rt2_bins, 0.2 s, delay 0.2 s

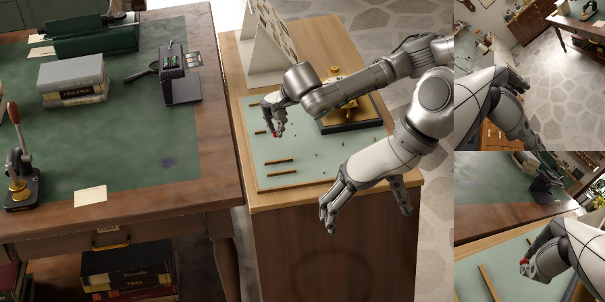R 699 -502 81, 1 -1 -100, 50 -86 1, 3, tips 16 36 134, 17 64 136, 7 48 71, -11 45 63. L 633 237 435, 0 0 -100, -100 0 0, 104, tips 9 10 133, 25 -112 135, 6 -113 135, -11 -113 131. Base. Camera 830 1005 1172, 1 -80 -60, -99 9 -13

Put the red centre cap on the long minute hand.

0 100 107 138 128 128 128 255 128 129 128 129 127 127 128 128 128 128 129 127 128 128 128 128 128 128 0 128 128 128 128 128 128 128 128 128 128 128 128 128 128 128
